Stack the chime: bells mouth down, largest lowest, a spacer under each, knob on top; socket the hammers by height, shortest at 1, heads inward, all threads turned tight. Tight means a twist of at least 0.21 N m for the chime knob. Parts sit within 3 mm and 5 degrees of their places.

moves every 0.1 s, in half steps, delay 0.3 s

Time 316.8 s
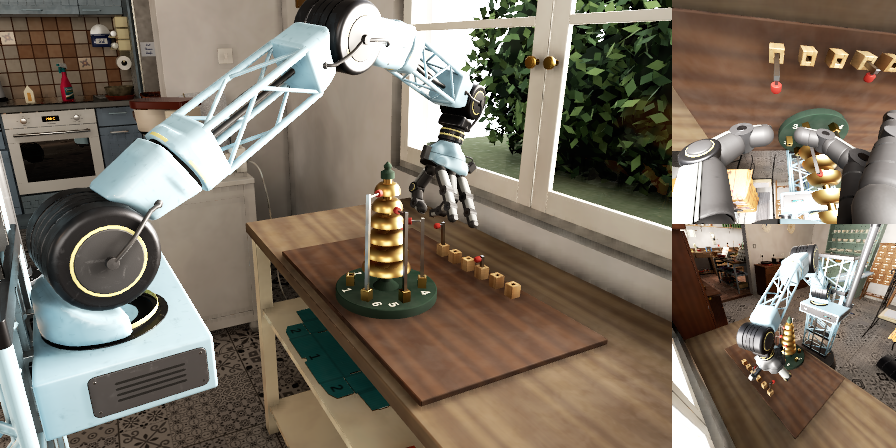C519 R550602545469592478542492410024t500475658i530625657m500523660r470625657e499503479

R500500500
hold
hold
hold
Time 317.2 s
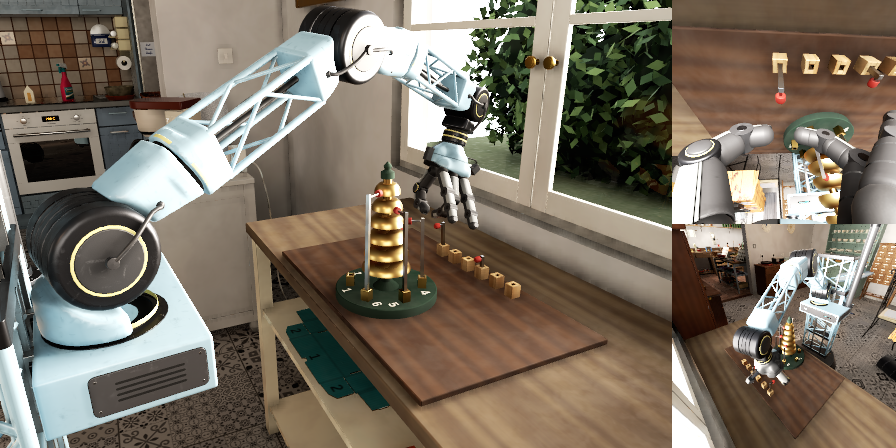C519 R551602547468592479540493409024t500475658i530625657m500523660r470625657e499504479

R509504502
R519512509
R530524514
R533532517
R530538514
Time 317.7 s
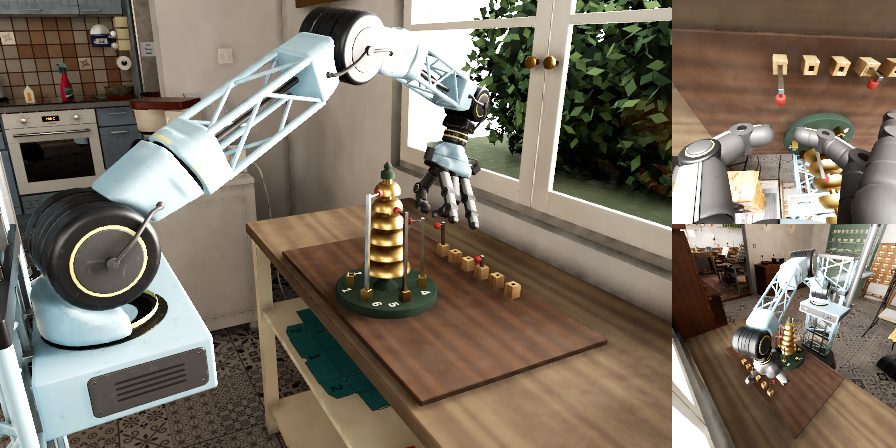C519 R553603548468593479540493409024t500475658i530625657m500523660r470625657e500506480

R525540512
R516532506
R509520502
R504510501
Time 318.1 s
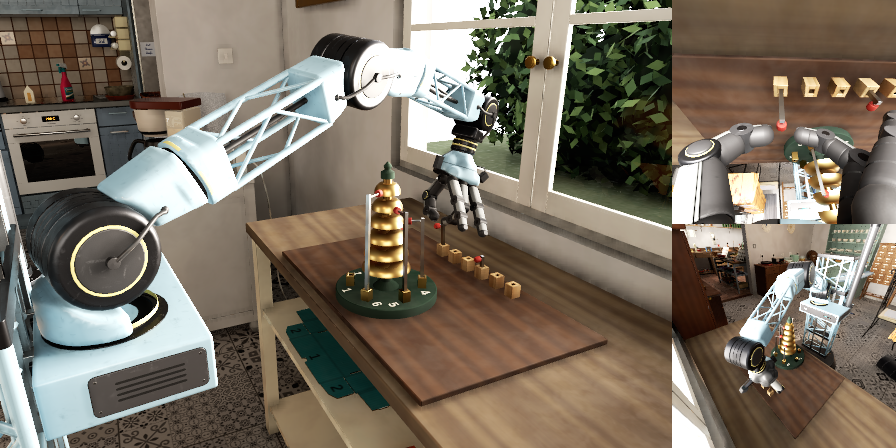C519 R558609550468592479540493409024t500475658i530625657m500523660r470625657e503515483

R501506501
hold
hold
hold
